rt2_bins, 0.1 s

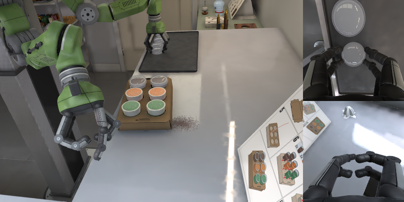R 411 -528 181, 35 -61 -71, -87 -50 0, 0, tips 0 0 147, 18 11 108, -18 11 108, -18 -11 108. L 388 351 25, 0 0 -100, 100 1 0, 50, tips 18 33 146, 18 -33 146, -18 -32 146, -18 32 146. Base. Camera 618 -856 545, -20 80 -56, 98 17 -9

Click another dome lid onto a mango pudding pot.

0 128 128 128 128 128 128 255 128 128 128 128 128 128 128 128 128 128 128 128 127 128 133 128 128 128 181 128 128 128 128 127 128 128 127 128 128 129 128 128 128 128
